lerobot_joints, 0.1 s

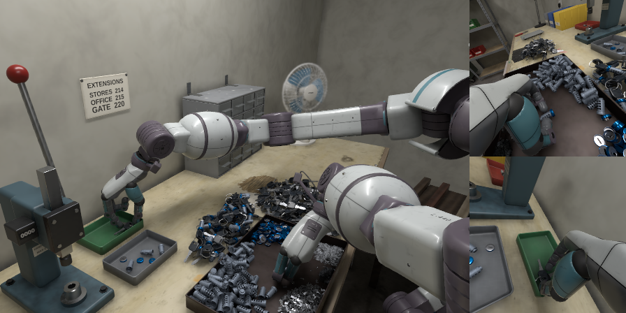R joints 105 42 -63 70 56 -69 30, 970 -346 778, -10 0 -100, 99 -7 -10, 12, tips 22 35 153, 23 82 155, 9 54 87. L joints 125 17 -107 124 52 -103 159, 602 -78 751, 17 -21 -96, -71 -71 3, 5, tips 25 -40 132, 27 -77 133, 9 -55 81. Torso joints 285. Camera 882 465 1290, -25 -89 -38, -97 26 3
{"right_j1.pos": 105.2, "right_j2.pos": 41.5, "right_j3.pos": -62.9, "right_j4.pos": 69.9, "right_j5.pos": 55.6, "right_j6.pos": -69.1, "right_j7.pos": 29.7, "right_grip.pos": 10, "right_thumb_x.pos": 21.6, "right_thumb_y.pos": 35.5, "right_thumb_z.pos": 153.1, "right_index_x.pos": 23.4, "right_index_y.pos": 81.7, "right_index_z.pos": 155.0, "right_middle_x.pos": 9.1, "right_middle_y.pos": 54.2, "right_middle_z.pos": 87.4, "left_j1.pos": 125.2, "left_j2.pos": 17.0, "left_j3.pos": -107.1, "left_j4.pos": 123.5, "left_j5.pos": 51.8, "left_j6.pos": -102.5, "left_j7.pos": 158.8, "left_grip.pos": 4, "left_thumb_x.pos": 24.6, "left_thumb_y.pos": -40.2, "left_thumb_z.pos": 131.8, "left_index_x.pos": 26.6, "left_index_y.pos": -76.9, "left_index_z.pos": 133.5, "left_middle_x.pos": 8.9, "left_middle_y.pos": -55.0, "left_middle_z.pos": 80.7, "t1.pos": 284.6}

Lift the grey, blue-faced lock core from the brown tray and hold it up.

{"right_j1.pos": 105.2, "right_j2.pos": 41.5, "right_j3.pos": -62.9, "right_j4.pos": 69.8, "right_j5.pos": 55.6, "right_j6.pos": -69.1, "right_j7.pos": 29.7, "right_grip.pos": 14, "right_thumb_x.pos": 21.6, "right_thumb_y.pos": 31.9, "right_thumb_z.pos": 152.9, "right_index_x.pos": 22.4, "right_index_y.pos": 83.7, "right_index_z.pos": 155.0, "right_middle_x.pos": 9.1, "right_middle_y.pos": 53.2, "right_middle_z.pos": 91.4, "left_j1.pos": 125.1, "left_j2.pos": 17.0, "left_j3.pos": -107.2, "left_j4.pos": 123.4, "left_j5.pos": 51.7, "left_j6.pos": -102.4, "left_j7.pos": 158.7, "left_grip.pos": 3, "left_thumb_x.pos": 24.5, "left_thumb_y.pos": -41.7, "left_thumb_z.pos": 131.9, "left_index_x.pos": 26.4, "left_index_y.pos": -75.7, "left_index_z.pos": 133.6, "left_middle_x.pos": 9.0, "left_middle_y.pos": -55.2, "left_middle_z.pos": 80.6, "t1.pos": 284.5}
